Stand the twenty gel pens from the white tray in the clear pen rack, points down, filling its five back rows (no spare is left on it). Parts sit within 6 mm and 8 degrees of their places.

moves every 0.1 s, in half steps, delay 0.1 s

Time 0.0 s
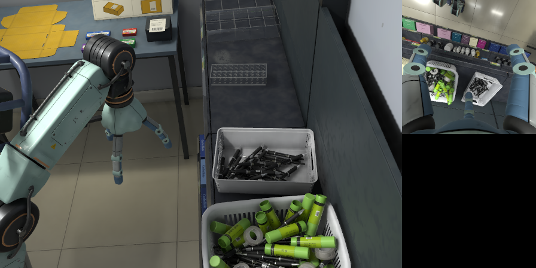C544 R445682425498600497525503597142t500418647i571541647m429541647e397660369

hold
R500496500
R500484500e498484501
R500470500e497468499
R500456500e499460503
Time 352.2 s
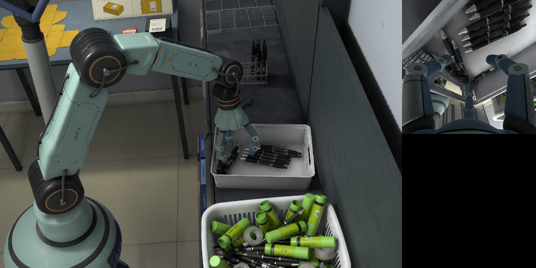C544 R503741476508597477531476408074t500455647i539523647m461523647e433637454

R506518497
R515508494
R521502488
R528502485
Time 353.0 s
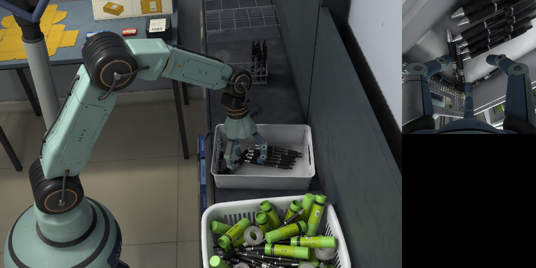C544 R511745472507597477532476408074t500455647i539523647m461523647e439641453

R528498485
R523498488
R515492494
R506486497
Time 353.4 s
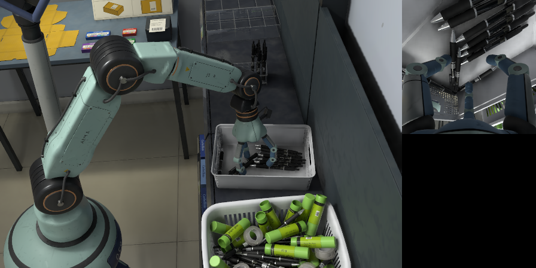C544 R517744469507597477532476408074t500455647i539523647m461523647e442643453

R502484498
R500488500
R500494500
hold
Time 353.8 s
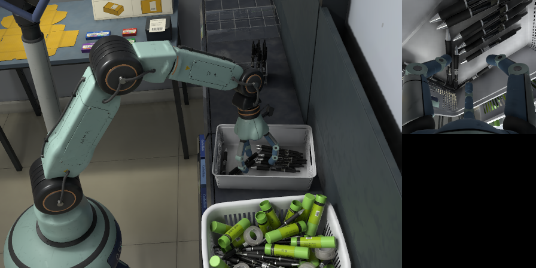C544 R517741469508597477532476408074t500455647i539523647m461523647e441642452

hold
R500496500
R500490500
R500476500
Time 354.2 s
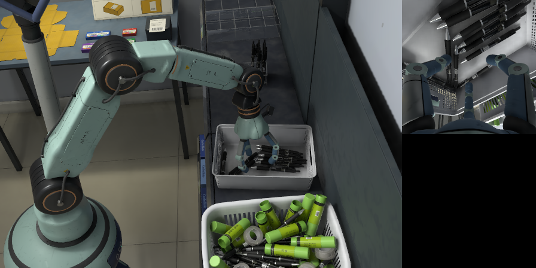C544 R517740469508597477532476408074t500455647i539523647m461523647e441642452

R502462500500498500500
R504448498500490502500
R508444497501480506500
R515450494503466512500
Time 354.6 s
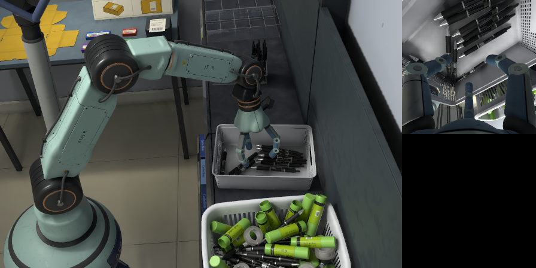C544 R518731469508597478537477410074t500455647i539523647m461523647e438640451

R521458492504450517500
R527470491508436517500
R529480489510424517500
R532486487512420517500
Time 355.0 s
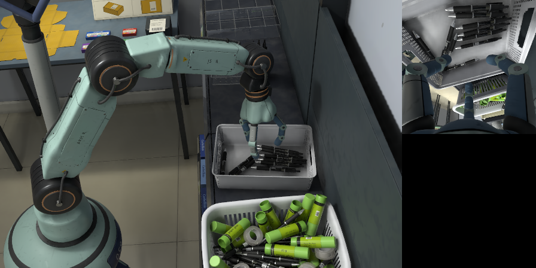C544 R523723467504599486572487432074t500455647i539523647m461523647e441641449

R532486487513420513500
R527488489511428509500
R521490492512438505500
R515492496508456503500
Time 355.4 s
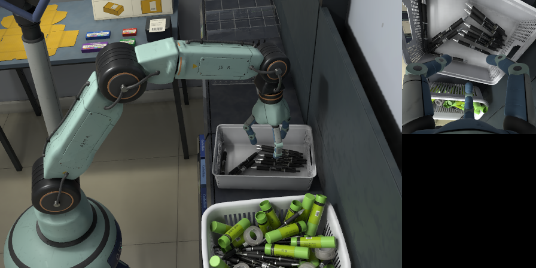C544 R529720465501600496598499480074t500455647i539523647m461523647e446644446

R510494497506472503500
hold
R502500498500496500500
hold
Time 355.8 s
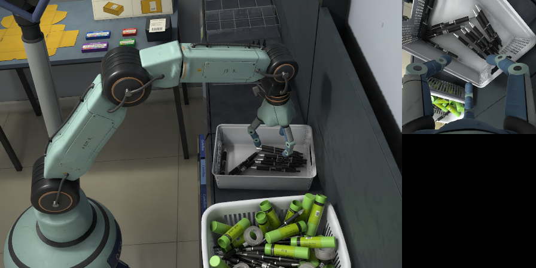C544 R531719464500600500600500498074t500455647i539523647m461523647e447645446

hold
R498500502500510500500t500506500i495497500m505497500
R498500502500522500500t500512500i490494500m511494500
R496500500500540500500t500512500i489494500
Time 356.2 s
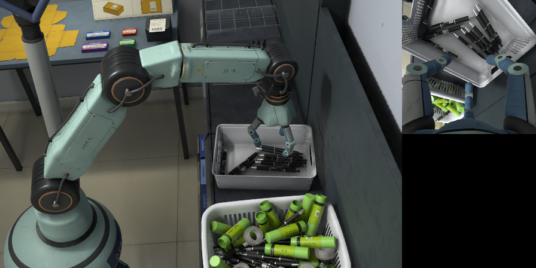C544 R530719464500600500600500494069t500457647i537522647m463522647e447645446

R494500499500558498500t500512500i489493500m511494500
R494500501500576498500t500512500i489493500m511493500
R492500501500588500500t500504499i498498499m503498499
R492500501502594500500t500505499i493496498m507496498
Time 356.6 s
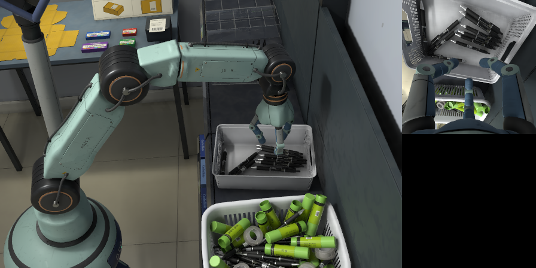C544 R529719465500600500586500449039t500473647i524514647m476514647e445644446

R490500501502598498500t500504500i496498500m505497500
R490500501500598498500t500503500i495498499m504498499
R492498501500594500500t500505499i493496498m507496498
R494500501500582500500t500501500i498499500m502499500
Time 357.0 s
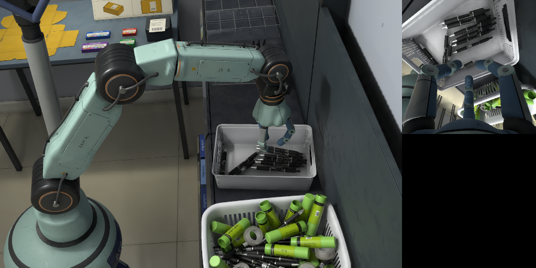C544 R527719465500600500530500405029t500477646i519511646m480511646e444643445

R494500501500568500500t500504499i496497499m505497499
R496500502500548500500t500500501i501500501m499500501
R498500500500530500500i502501501m498501501
R498500500500514500500
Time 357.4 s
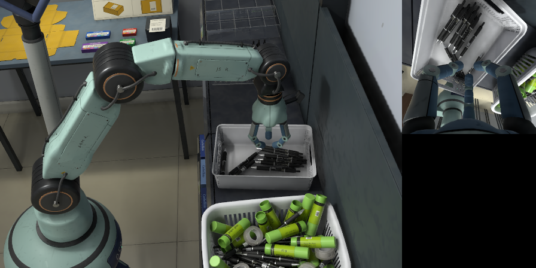C544 R526719465500600500486500401023t500479646i516509645m484509645e443642445

hold
hold
hold
R504512500t500502499i498499499m502499499
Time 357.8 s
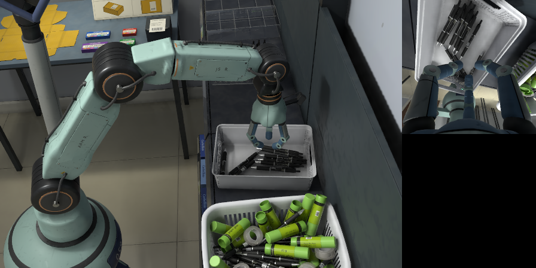C544 R526719465500600500482500402027t500478647i519511646m481511646e443642445

R510528499t500506498i494496497m506496497
R518550498t500502499i498499499m502499499
R524568497t500503499i496498499m504498499
R526578497500502500500t500505498i494497497m507497497
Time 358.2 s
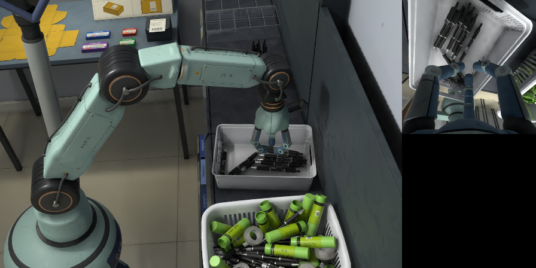C544 R529729465500600500482500402019t500482645i515509645m485509645e448646446

R522578498
R514568499500500498500t500498501i502501501m498501501
R508554499t500495503i506503504m494503504
R504538500
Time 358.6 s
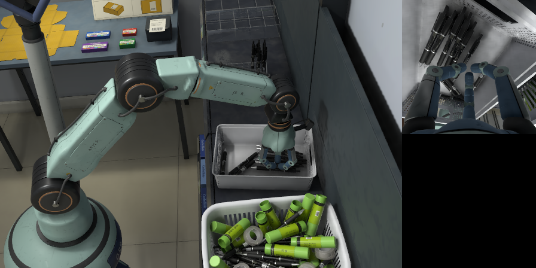C544 R533744464500600500481500402016t500483645i513508644m487508645e454652447

R500526500
R498516500
R500508500
hold
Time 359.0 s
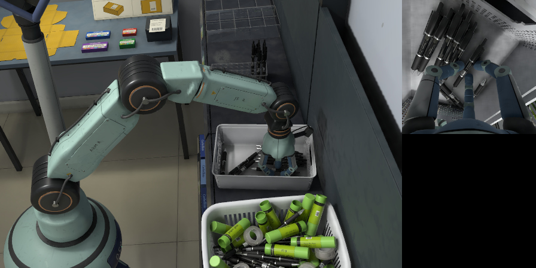C544 R533748464500600500481500402021t500481647i517509647m484509647e455653447

hold
R500502500t500505500i496498500m504497500
hold
Rt500505500i495498500m504497500
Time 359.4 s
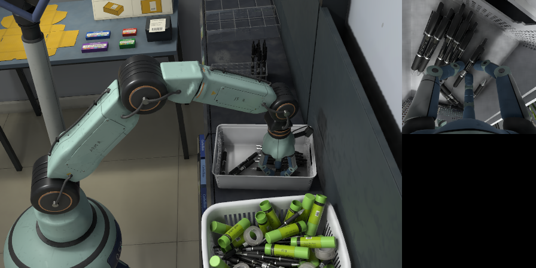C544 R533748464500600500481500402016t500484647i515508647m486508647e455653447

Rt500501500i495497500m505497500
Ri495497500m505497500
Rt500500499i495496499m506497499
Ri494496499m506496499
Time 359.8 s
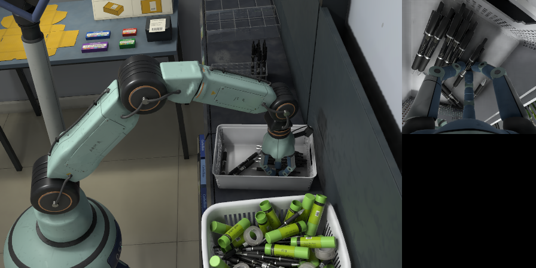C544 R533748464500600500481500402011t500483647i510507647m490506647e455652447

Ri494496499m506496499
hold
Rt500503499i497498498m503498498
Rt500507497i494496495m506496495
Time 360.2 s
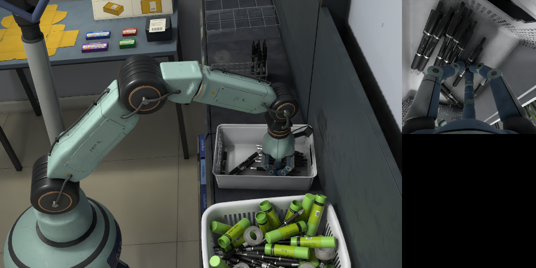C544 R533748464500600500481500402007t500482647i507505647m493505647e455652447

Rt500510496i491494493m510494493
Rm509494494
hold
hold
hold
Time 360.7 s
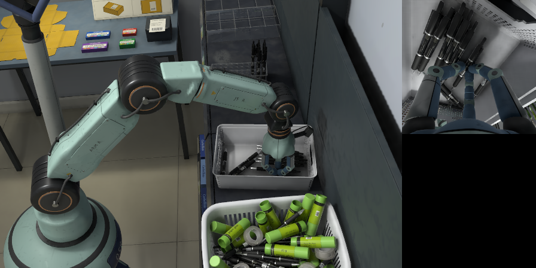C544 R533748464500600500481500402005t500483647i506504646m494504646e455653447

R500500500
R500494500
R500478500
R500452500
R502428500
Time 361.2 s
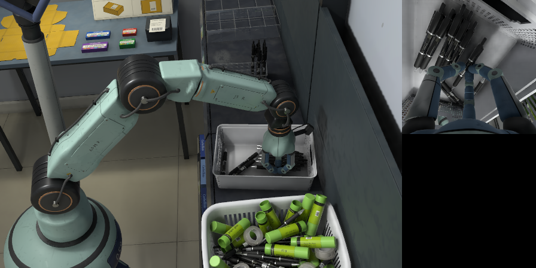C544 R533743464500600500481500402004t500485646i506504646m494504646e453651447

R500414500t500505498i495496497m506496497
R500416500
R500436500
R500462500
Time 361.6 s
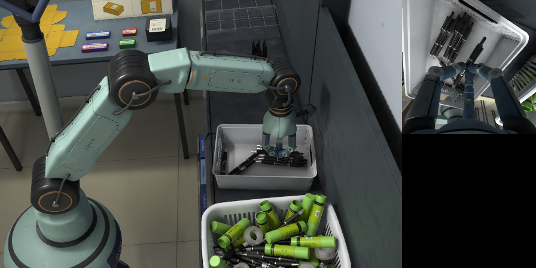C544 R533726464500600500482500402003t500485646i506504646m494504646e450648446

Ri494496497
R500496500
Rt500504498i493497496
Rt500503499i492497496m508497496
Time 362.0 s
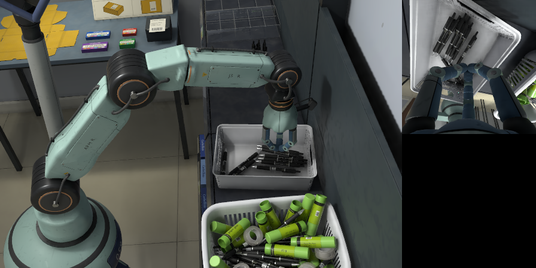C544 R533724464500600500482500402000t500489645i506502646m494502646e449647446

Rt500495502i506505501m494505501
R498500502500490500500t500489502i513510501m487509501
R494496503500478500500
R485490504500460500500
R481486504500442500500t500498500
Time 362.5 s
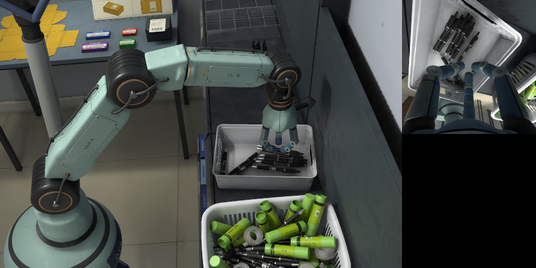C544 R532723465500600500493500400023t500479647i516510646m484509646e448646446

R479486506500432502500
R479486506500434502500
R483490504500448500500
R490492503500466500500
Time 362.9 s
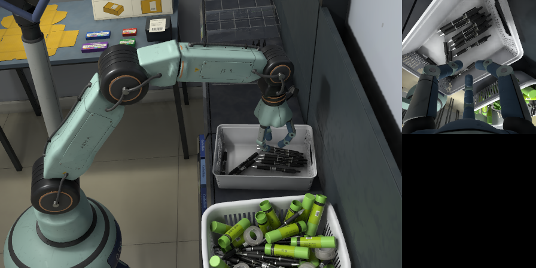C544 R528720466500600500540500408028t500478647i519511647m481510647e444643446

R494496501500484500500
R498498500500494500500
R500500500
hold
